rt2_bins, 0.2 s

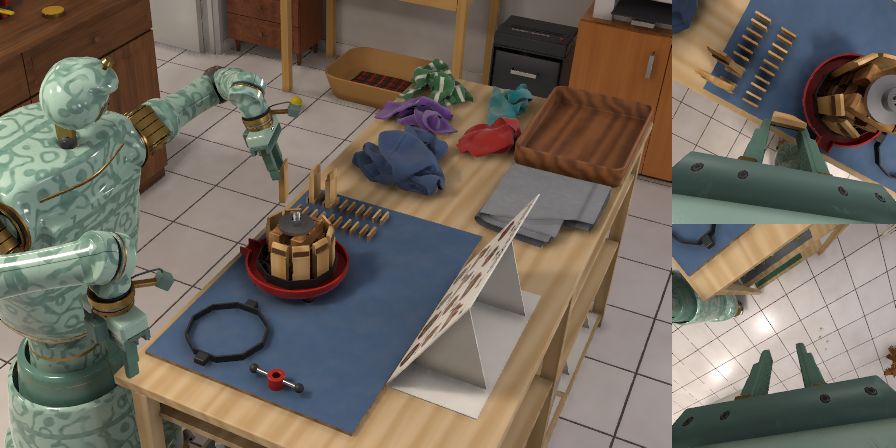R 536 -371 293, 0 1 -100, 95 -30 0, 34. L 365 397 188, 29 10 -95, 29 -96 -1, 36. Base. Camera 1310 -1154 1297, -37 73 -57, 89 46 1

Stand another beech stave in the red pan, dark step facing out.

0 128 128 128 128 128 128 176 129 115 134 129 128 138 194 128 128 128
